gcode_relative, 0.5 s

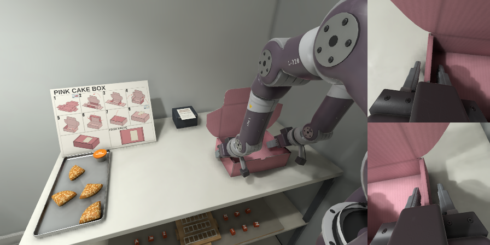R 541 -127 908, 67 -1 -75, -2 -100 0, 40. L 556 113 893, 64 -1 -77, -9 -99 -6, 38. Base. Camera 33 424 1418, 82 -22 -53, -26 -96 -1

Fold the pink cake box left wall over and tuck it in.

T1 G91 G1 X0.3 Y0.0 Z-0.2
T2 G91 G1 X-0.3 Y-1.2 Z5.6 A1.5 B0.5 C-1.5 S38.0
